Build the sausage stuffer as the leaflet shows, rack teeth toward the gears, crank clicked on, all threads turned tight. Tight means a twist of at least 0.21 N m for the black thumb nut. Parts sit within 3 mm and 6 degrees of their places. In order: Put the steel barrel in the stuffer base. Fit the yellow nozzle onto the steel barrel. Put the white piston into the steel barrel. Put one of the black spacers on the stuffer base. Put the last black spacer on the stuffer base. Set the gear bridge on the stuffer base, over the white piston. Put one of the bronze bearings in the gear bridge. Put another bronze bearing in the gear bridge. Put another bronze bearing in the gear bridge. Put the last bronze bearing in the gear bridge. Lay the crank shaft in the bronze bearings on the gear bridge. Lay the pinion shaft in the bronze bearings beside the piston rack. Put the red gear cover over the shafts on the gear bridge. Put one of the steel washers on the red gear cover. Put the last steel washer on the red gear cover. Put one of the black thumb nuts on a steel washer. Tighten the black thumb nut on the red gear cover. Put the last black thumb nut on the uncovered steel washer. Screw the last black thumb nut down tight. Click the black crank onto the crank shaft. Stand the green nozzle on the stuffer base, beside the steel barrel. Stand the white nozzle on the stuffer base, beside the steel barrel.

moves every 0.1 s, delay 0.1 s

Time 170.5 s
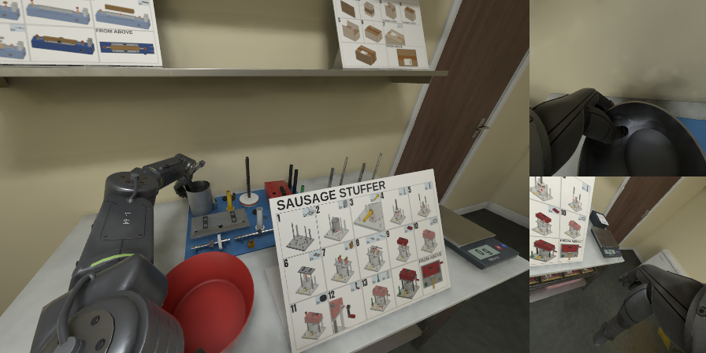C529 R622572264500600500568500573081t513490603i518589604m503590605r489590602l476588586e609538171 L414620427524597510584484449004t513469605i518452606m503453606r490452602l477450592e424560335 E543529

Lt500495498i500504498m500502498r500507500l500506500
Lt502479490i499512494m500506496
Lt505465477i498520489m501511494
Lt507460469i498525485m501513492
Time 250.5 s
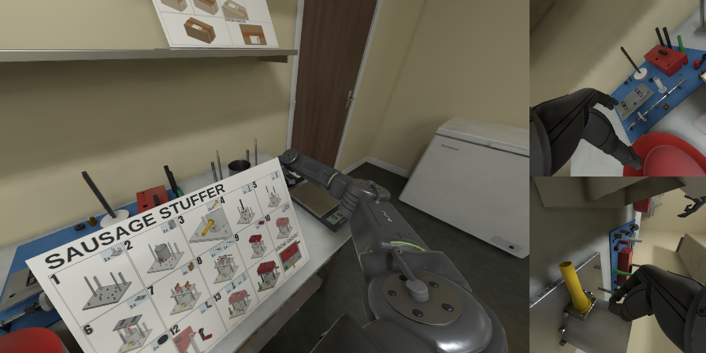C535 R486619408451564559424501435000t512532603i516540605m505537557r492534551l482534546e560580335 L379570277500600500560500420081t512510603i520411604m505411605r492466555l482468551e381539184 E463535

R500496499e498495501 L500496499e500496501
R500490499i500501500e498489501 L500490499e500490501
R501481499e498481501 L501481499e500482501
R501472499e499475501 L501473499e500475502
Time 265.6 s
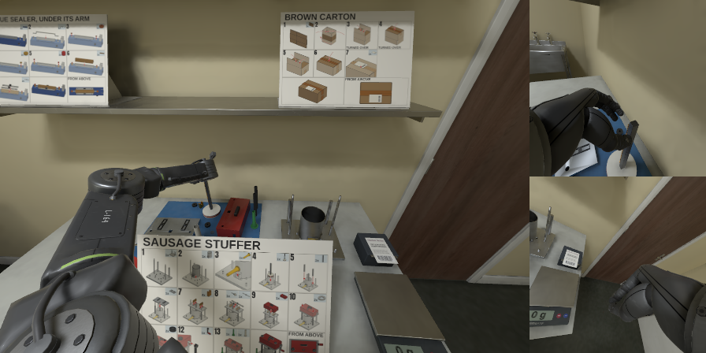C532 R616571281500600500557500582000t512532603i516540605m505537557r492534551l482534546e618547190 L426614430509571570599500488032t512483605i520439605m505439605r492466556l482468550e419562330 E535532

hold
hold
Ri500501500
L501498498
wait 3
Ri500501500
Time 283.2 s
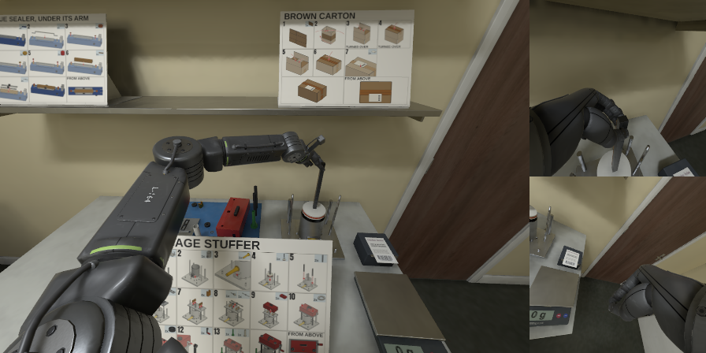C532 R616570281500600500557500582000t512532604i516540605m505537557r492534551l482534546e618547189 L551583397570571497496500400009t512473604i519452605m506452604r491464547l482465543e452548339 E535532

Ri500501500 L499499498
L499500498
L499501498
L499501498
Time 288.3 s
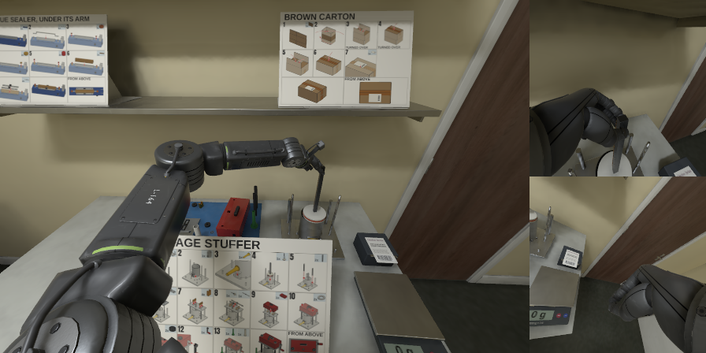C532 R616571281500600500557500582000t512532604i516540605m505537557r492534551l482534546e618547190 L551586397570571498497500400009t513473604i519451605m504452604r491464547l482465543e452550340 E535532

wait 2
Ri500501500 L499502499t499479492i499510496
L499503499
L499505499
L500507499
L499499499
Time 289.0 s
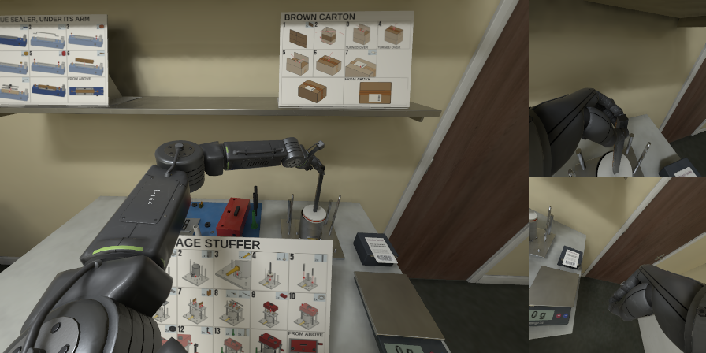C532 R616570281500600500557500582000t512532604i516540605m505537557r492534551l482534546e618547190 L551587397570571498497500400008t513473604i520451605m504452604r491464547l482465543e452551340 E535532

Ri500501500
hold
L499499500
hold
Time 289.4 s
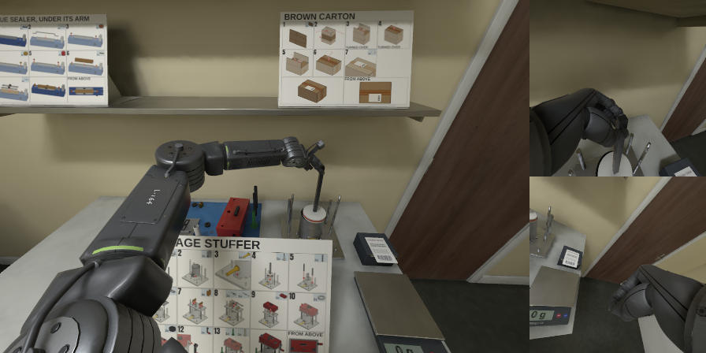C532 R616571281500600500557500582000t512532604i516540605m505537557r492534551l482534546e618547190 L551586397570571498497500400008t512473604i520451605m504452604r491464547l482465543e452550339 E535532

hold
Ri500501500
L500498498
L499497499
L499496499
L499495499
Ri500501500 L499494498
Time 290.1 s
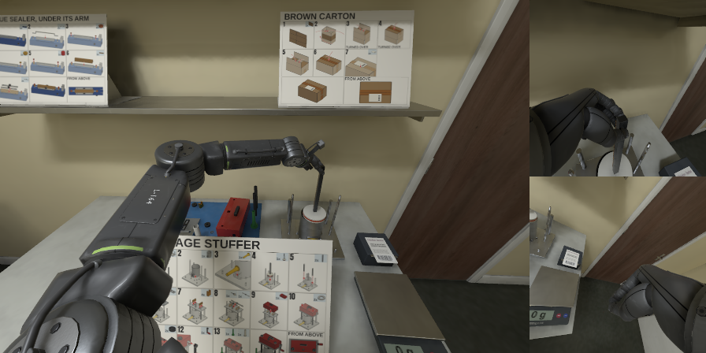C532 R616570281500600500557500582000t512532604i516540605m505537557r492534551l482534546e618547190 L551586397570571498497500400009t512473604i520451605m504452604r491464547l482465543e452550339 E535532

L499493498
L499494498
L499495498
hold
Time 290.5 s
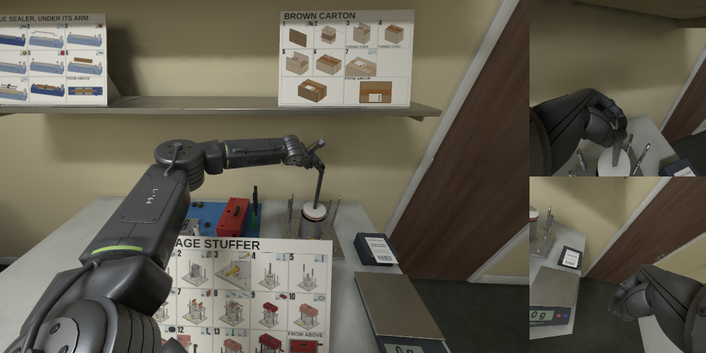C532 R616570281500600500557500582000t512532604i516540605m505537557r492534551l482534546e618547189 L551585397570571498497500400009t509473604i520452605m504451605r491464547l482465543e452550339 E535532

Ri500501500 Lt504479492i498508497m500512494
hold
hold
hold
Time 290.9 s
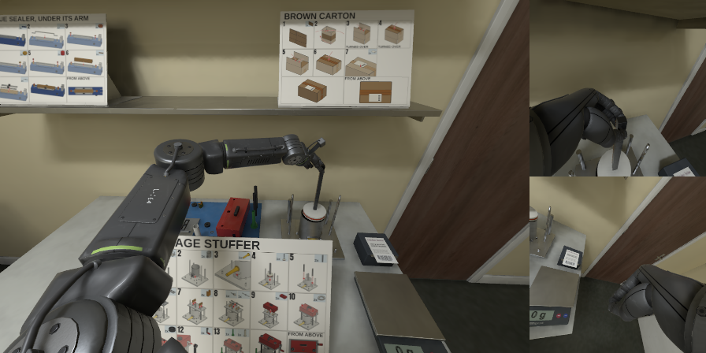C532 R616570281500600500557500582000t512532604i516540605m505537557r492534551l482534546e618547189 L551585397570571498497500400009t510473604i519452605m504451605r491464547l482465543e452550339 E535532

hold
Ri500501500
Lt505479492
hold
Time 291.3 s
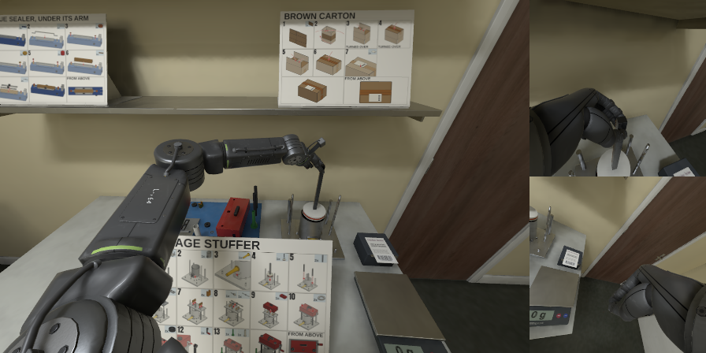C532 R616570281500600500557500582000t512532604i516540605m505537557r492534551l482534546e618547189 L551585397570571498497500400009t510473604i519452605m504451605r491464547l482465543e452550339 E535532

hold
hold
Ri500501500 L499498499500499500500
hold
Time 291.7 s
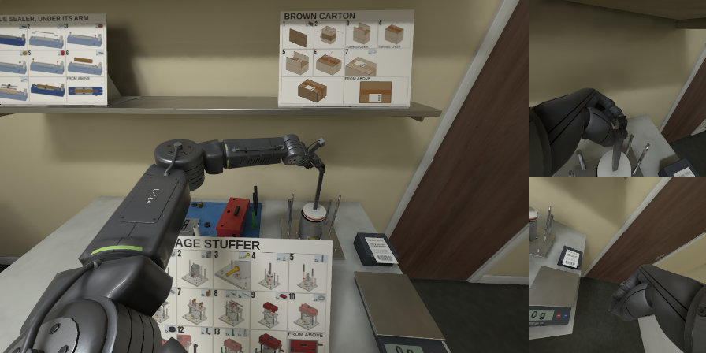C532 R616570281500600500557500582000t512532604i516540605m505537557r492534551l482534546e618547189 L551585397570571498497500400009t511473604i519451605m504451605r491464547l482465543e452550339 E535532

hold
hold
L498498498
Ri500501500
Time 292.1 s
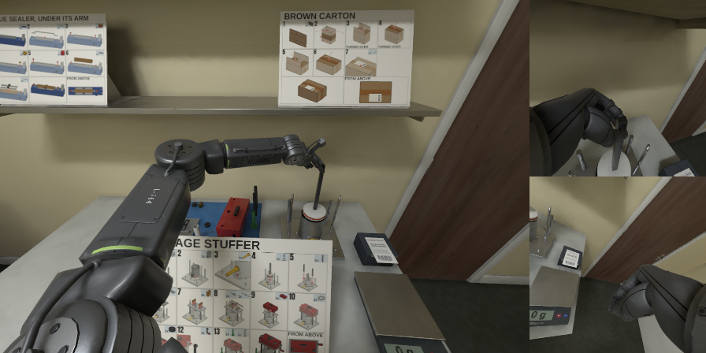C532 R616570281500600500557500582000t512532604i516540605m505537557r492534551l482534546e618547189 L551585397570571499498500400009t511473604i519451605m504451605r491464547l482465543e452550339 E535532

hold
hold
hold
hold
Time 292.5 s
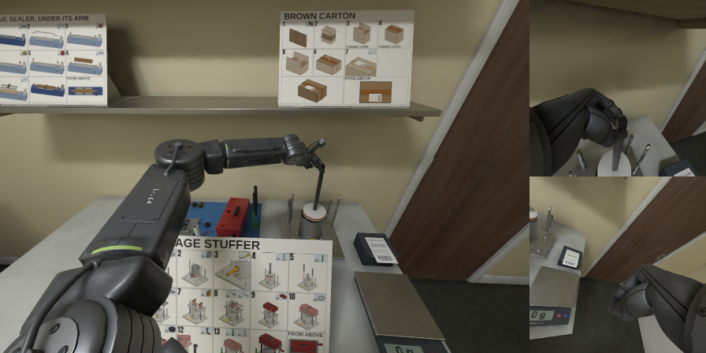C532 R616570281500600500557500582000t512532604i516540605m505537557r492534551l482534546e618547189 L551585397570571499498500400009t511473604i519451605m504451605r491464547l482465543e452550339 E535532

Ri500501500
hold
Lt505479492i499510496m500512493
hold
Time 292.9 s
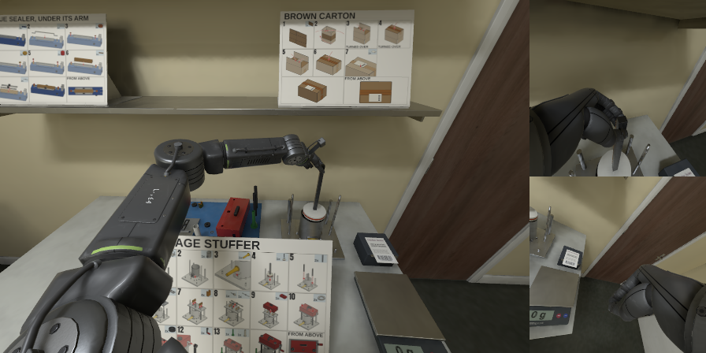C532 R616570281500600500557500582000t512532604i516540605m505537557r492534551l482534546e618547189 L551585397570571499498500400009t511473604i519451605m504451605r491464547l482465543e452550339 E535532

hold
Ri500501500
L498498497500499500500
L498499497500498500500
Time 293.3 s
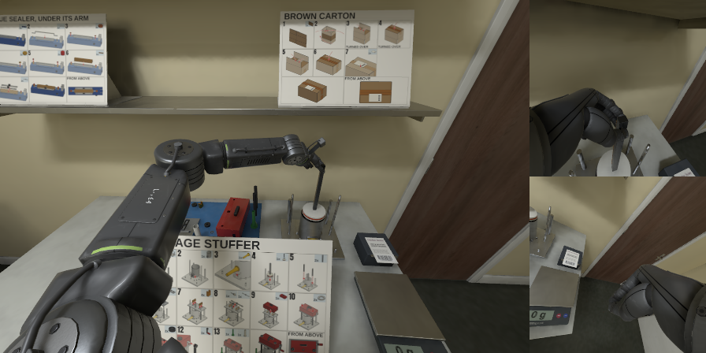C532 R616570281500600500557500582000t512532604i516540605m505537557r492534551l482534546e618547189 L551585397570571499498500400009t512473604i520452605m505451604r491464547l482465543e452550339 E535532

hold
L498499497500498500500
Ri500501500 L499499497501498500500
hold
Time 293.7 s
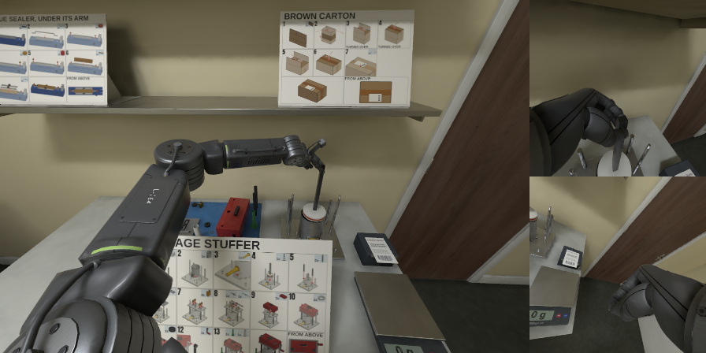C532 R616570281500600500557500582000t512532604i516540605m505537557r492534551l482534546e618547189 L551585397570571500500500400009t512473604i520452605m505451604r491464547l482465543e452550339 E535532

hold
L498498498500499500500
L498498498
Ri500501500
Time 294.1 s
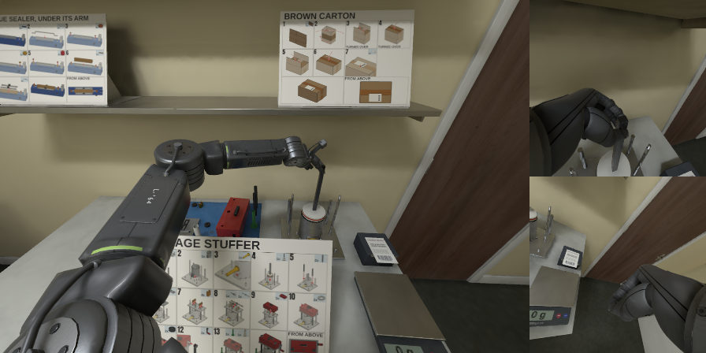C532 R616570281500600500557500582000t512532604i516540605m505537557r492534551l482534546e618547189 L551585397570571501501501400009t512473604i520452605m505451604r491464547l482465543e452550339 E535532

hold
hold
hold
L499499498
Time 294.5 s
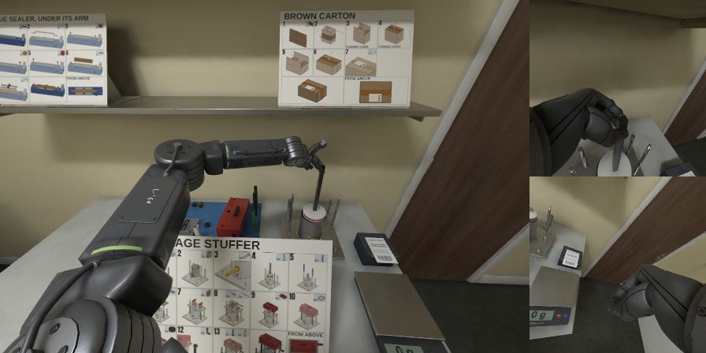C532 R616570281500600500557500582000t512532604i516540605m505537557r492534551l482534546e618547189 L551585396570572501502500400009t512473604i520452605m505452604r491464547l482465543e452550339 E535532

Ri500501500 L498500498
L498502498
L498502499
L499503499
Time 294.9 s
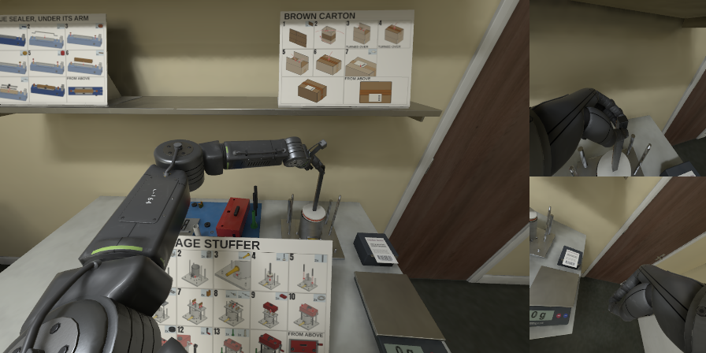C532 R616570281500600500557500582000t512532604i516540605m505537557r492534551l482534546e618547189 L551586396570572501502500400009t512473604i520452605m505452604r491464547l482465543e452550339 E535532

L499504499
Ri500501500 L499498498
hold
hold
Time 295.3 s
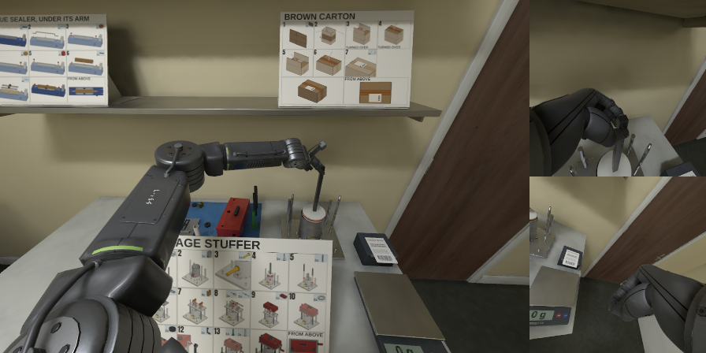C532 R616570281500600500557500582000t512532604i516540605m505537557r492534551l482534546e618547190 L551586397570571502502501400009t513473604i520452605m505452604r491464547l482465543e452551340 E535532

L499498499
hold
Ri500501500
hold
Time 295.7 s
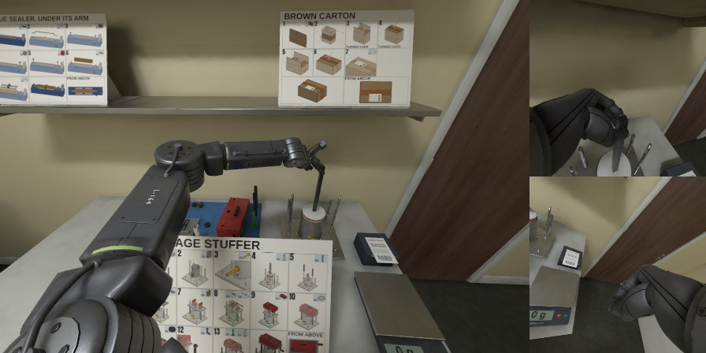C532 R616571281500600500557500582000t512532604i516540605m505537557r492534551l482534546e618547189 L551586397570572501502500400009t512473604i520452605m505452604r491464547l482465543e452550339 E535532

L499499500
hold
L498499500
Ri500501500 L497499498
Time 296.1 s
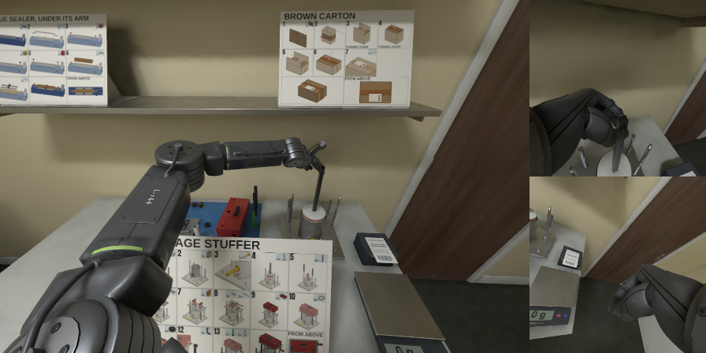C532 R616570281500600500557500582000t512532604i516540605m505537557r492534551l482534546e618547189 L550586397570572502502500400009t512473604i520452605m505452604r491464547l482465543e452550339 E535532

L497499496
L498499495
L500500496
L501500497
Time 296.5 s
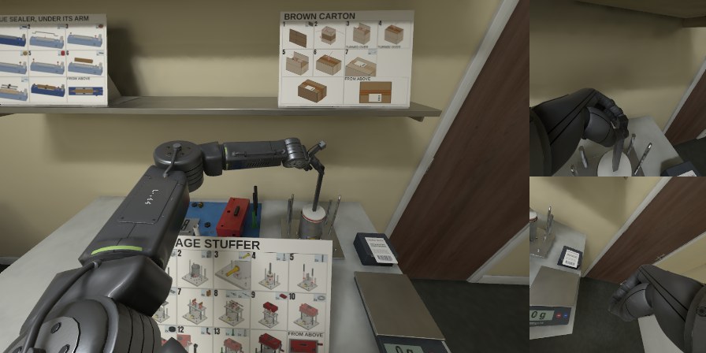C532 R616570281500600500557500582000t512532604i516540605m505537557r492534551l482534546e618547190 L550586396570571502502501400009t512473604i520452605m505452604r491464547l482465543e451550339 E535532

Ri500501500 L503500498
L503500500
L502500502
L500501503
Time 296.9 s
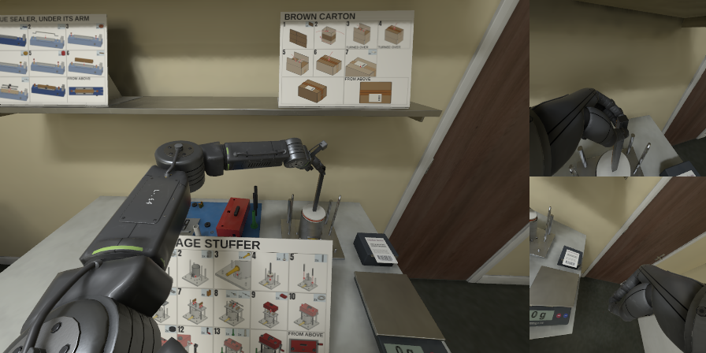C532 R616570281500600500557500582000t512532604i516540605m505537557r492534551l482534546e618547190 L551586396570571502502500400009t512473604i520452605m505452604r491464547l482465543e452551339 E535532

L498501502
Ri500501500 L496500501t504479491m499510495
L495500499
L495500497
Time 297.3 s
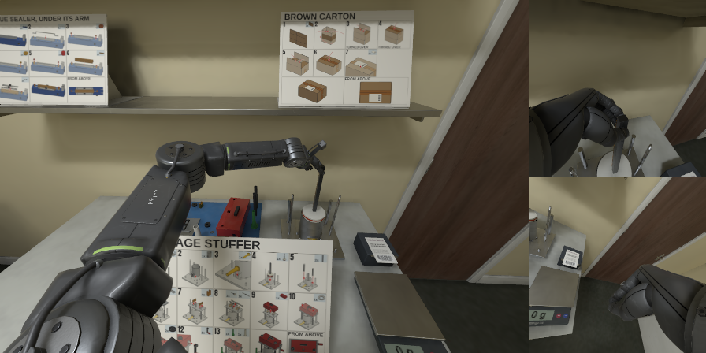C532 R616570281500600500557500582000t512532604i516540605m505537557r492534551l482534546e618547190 L551586397570572502502500400008t513473604i520451605m504452604r491464547l482465543e452551339 E535532

L496500495
L497500494
Ri500501500 L500501494
L502501496
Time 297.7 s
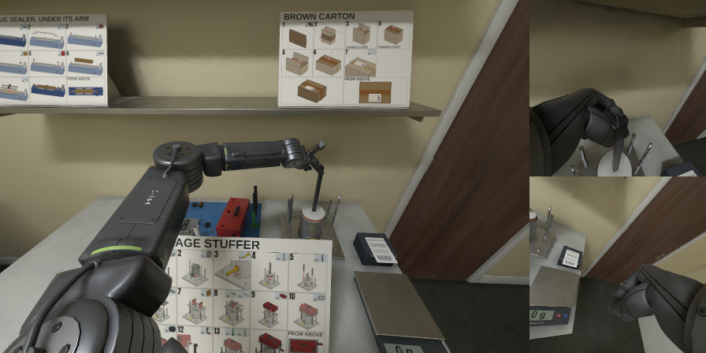C532 R616571281500600500557500582000t512532604i516540605m505537557r492534551l482534546e618547190 L550586396570571502502501400008t513472604i520451605m504452604r491464547l482465543e451551339 E535532

L502501499t502479492
L501501502
hold
Ri500501500
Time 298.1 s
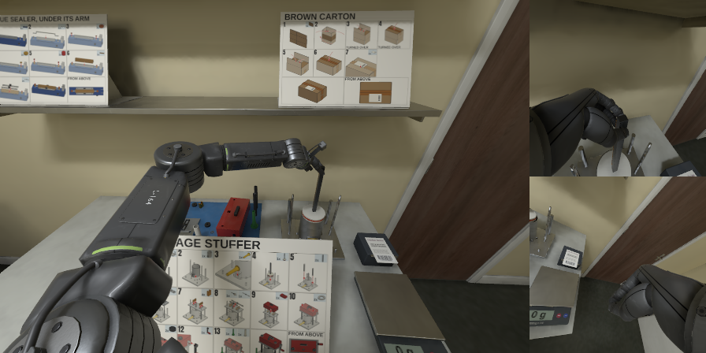C532 R616570281500600500557500582000t512532604i516540605m505537557r492534551l482534546e618547190 L551586397570571502502501400008t513472604i520451605m504452604r491464547l482465543e452551340 E535532

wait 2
L500501499
L500503499
Ri500501500 L500504499
L500506499499500499500
L499498499500500500500
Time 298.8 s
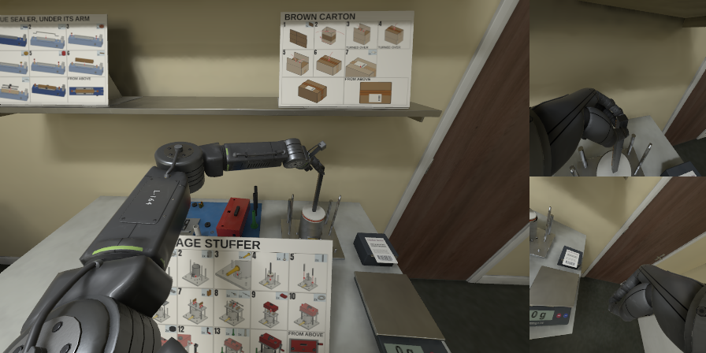C532 R616570281500600500557500582000t512532604i516540605m505537557r492534551l482534546e618547190 L551587397570571502502501400008t513472604i520451605m504452604r491464547l482465543e452551340 E535532

L500498499
hold
Ri500501500
Lt501479492m501510496
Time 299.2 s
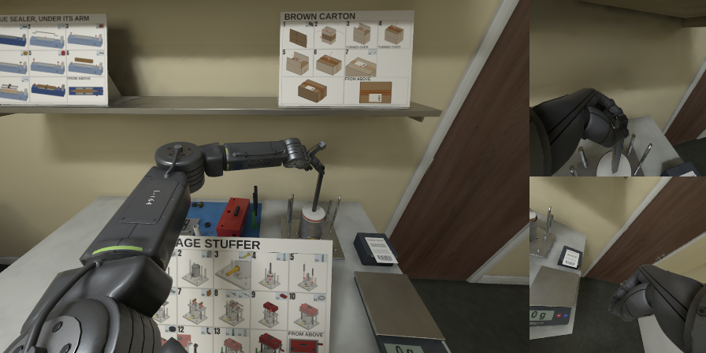C532 R616571281500600500557500582000t512532604i516540605m505537557r492534551l482534546e618547190 L550586397570571502502501400008t513473604i520451605m504452604r491464547l482465543e452551339 E535532

hold
L499499498499500499500
hold
Ri500501500 L499498499
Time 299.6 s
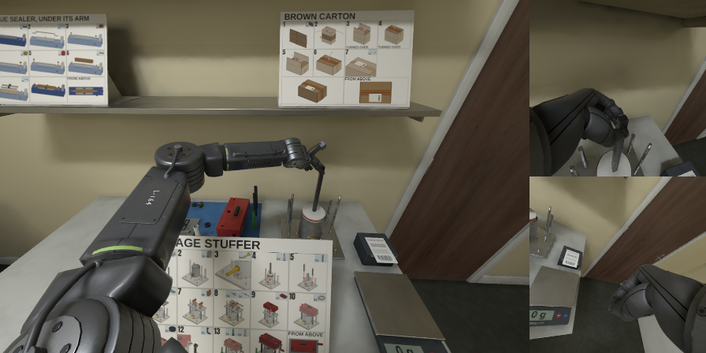C532 R616570281500600500557500582000t512532604i516540605m505537557r492534551l482534546e618547190 L551586397570571501502500400009t512473604i520451605m506451605r491464547l482465543e452551339 E535532

L499496499
hold
L500494499500499500500
L499494498
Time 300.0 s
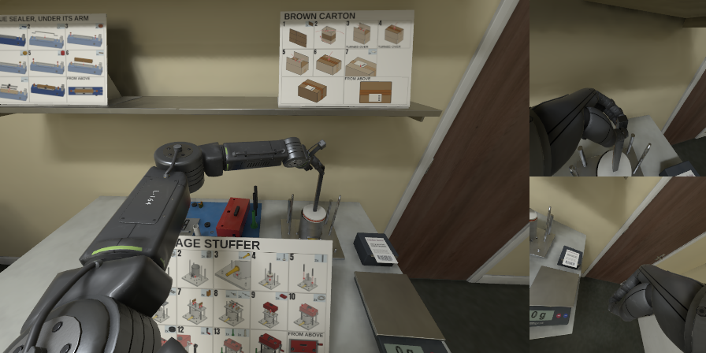C532 R616570281500600500557500582000t512532604i516540605m505537557r492534551l482534546e618547189 L550586397570571501502500400009t511472604i520451605m506451605r491464547l482465543e451551339 E535532

Ri500501500 L499493498
L499494498
Lt504479492m498512494
hold
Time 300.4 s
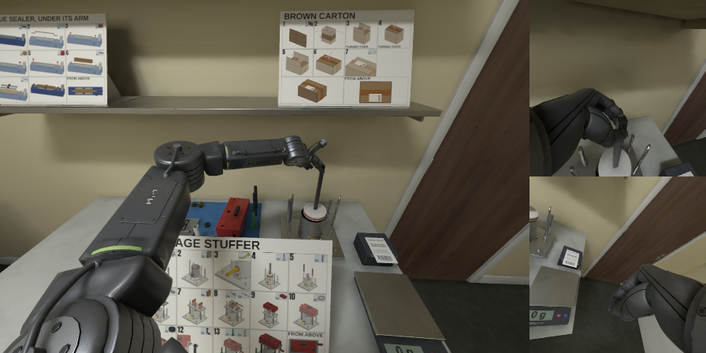C532 R616570281500600500557500582000t512532604i516540605m505537557r492534551l482534546e618547189 L551585396570571501503499400009t511472604i520452605m506451605r491464547l482465543e451551339 E535532

hold
Ri500501500
hold
hold
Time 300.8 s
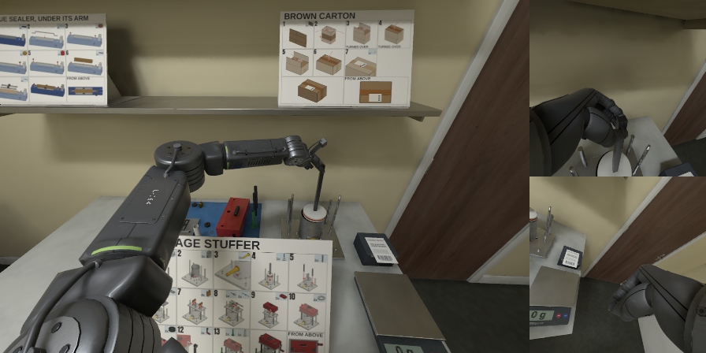C532 R616570281500600500557500582000t512532604i516540605m505537557r492534551l482534546e618547189 L551585397570571501503499400009t511473604i520452605m504451605r491464547l482465543e452551339 E535532

hold
hold
Ri500501500
hold
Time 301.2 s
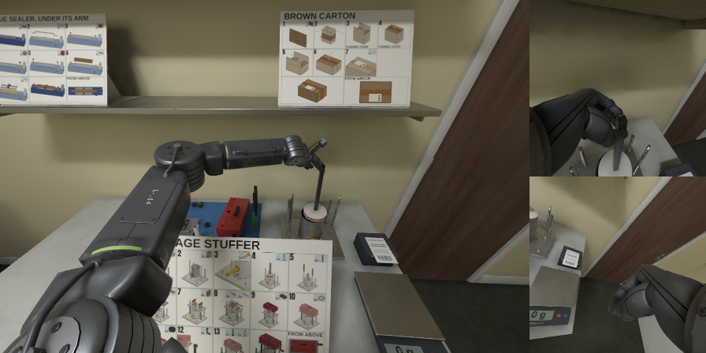C532 R616570281500600500557500582000t512532604i516540605m505537557r492534551l482534546e618547189 L551585397570571501503500400009t511473604i520452605m504451605r491464547l482465543e452551339 E535532

Lt505479492
hold
hold
Ri500501500
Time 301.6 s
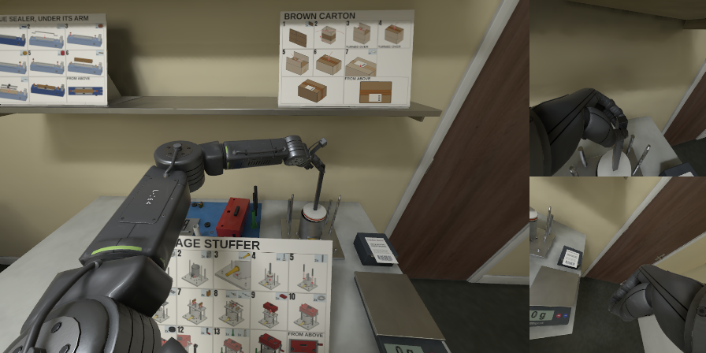C532 R616570281500600500557500582000t512532604i516540605m505537557r492534551l482534546e618547189 L551585397570571501503500400009t511473604i520452605m504451605r491464547l482465543e452551339 E535532

hold
hold
hold
hold
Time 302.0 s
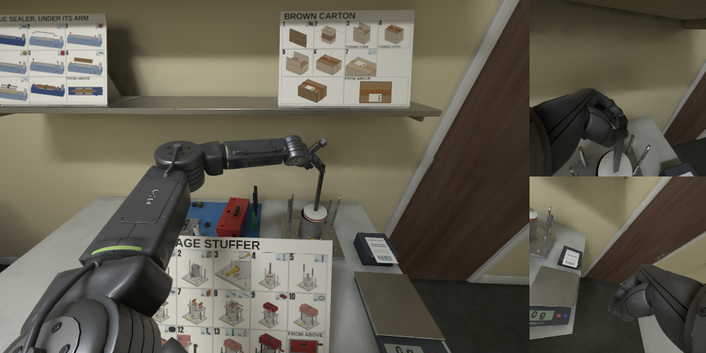C532 R616570281500600500557500582000t512532604i516540605m505537557r492534551l482534546e618547189 L551585397570571501503500400009t512473604i520452605m504452605r491464547l482465543e452551339 E535532

Ri500501500
hold
hold
hold
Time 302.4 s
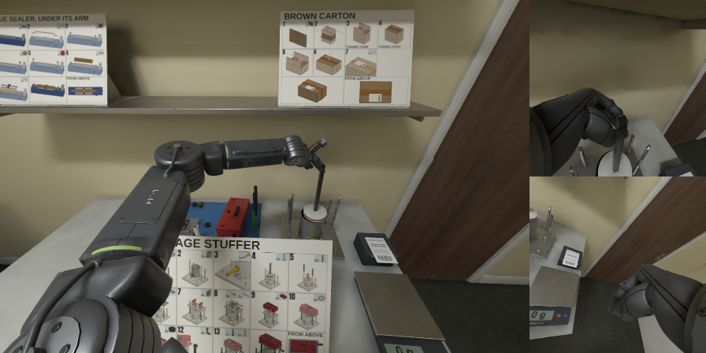C532 R616570281500600500557500582000t512532604i516540605m505537557r492534551l482534546e618547189 L551585397570571502503500400009t512473604i520452605m504452605r491464547l482465543e452551339 E535532

hold
Ri500501500
L498498499499501500500
L498498500
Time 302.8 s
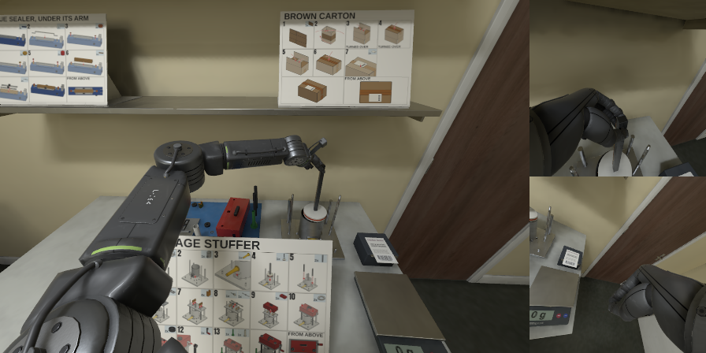C532 R616570281500600500557500582000t512532604i516540605m505537557r492534551l482534546e618547189 L551585397570571501503500400009t512473604i520452605m504452605r491464547l482465543e452551339 E535532

L498498500500502500500
L498499500
Ri500501500 L497499500500502499500
L497499501500502499500
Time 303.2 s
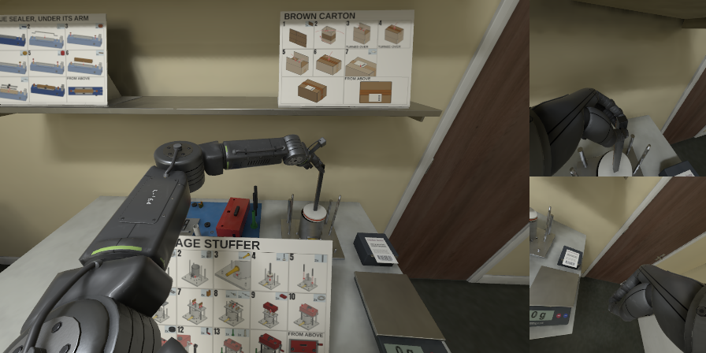C532 R616570281500600500557500582000t512532604i516540605m505537557r492534551l482534546e618547189 L550585397570571500501499400009t512473604i520452605m504452605r491464547l482465543e452551339 E535532

L497499501
L497499501500502500500
hold
Ri500501500
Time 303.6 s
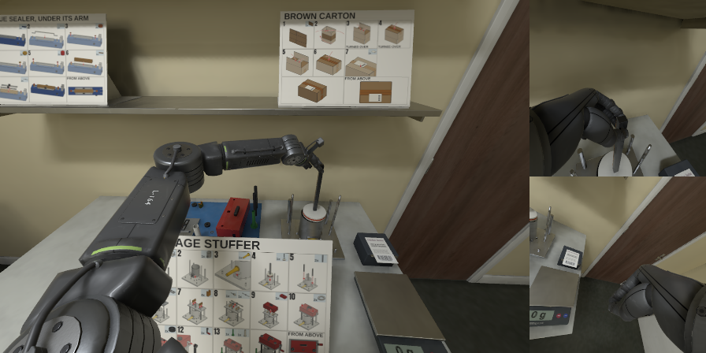C532 R616570281500600500557500582000t512532604i516540605m505537557r492534551l482534546e618547189 L550585398570571498499499400009t512473604i520452605m504452605r491464547l482465543e451551339 E535532

hold
hold
hold
L499499498
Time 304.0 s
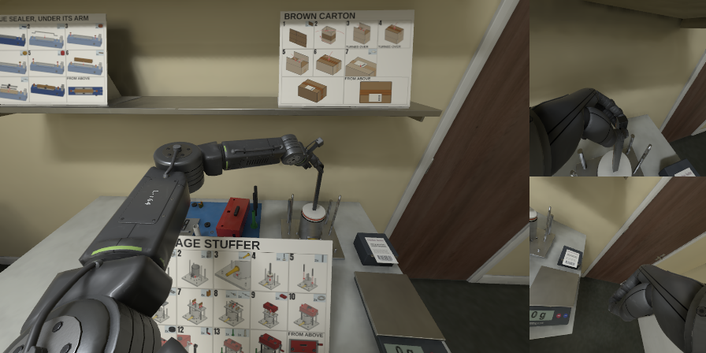C532 R616570281500600500557500582000t512532604i516540605m505537557r492534551l482534546e618547189 L550585398570571498498499400009t512473604i520452605m504452605r491464547l482465543e451551339 E535532

Ri500501500 L499500498
L499502498
L499503498
L499504499
